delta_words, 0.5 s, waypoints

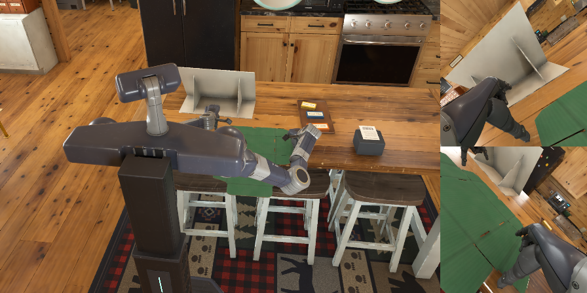R 332 1140 1427, -3 98 17, -20 -18 96, 72, tips 15 -12 123, 15 106 124, 6 43 75, -10 40 66, -22 39 60. L -33 1117 1651, 8 84 53, -13 54 -83, 72, tips 15 12 123, 15 -106 124, 6 -44 74, -10 -40 67, -21 -39 60. Base. Camera 1170, -1 62 78, 100 2 0

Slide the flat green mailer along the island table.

R left 2 down 14t500500500i500500500m500500500r500500500l500500500 L down 15 near 2 tipaway 0 close 1t500500500i500500500m500500501r500500500l500500500 B500500500
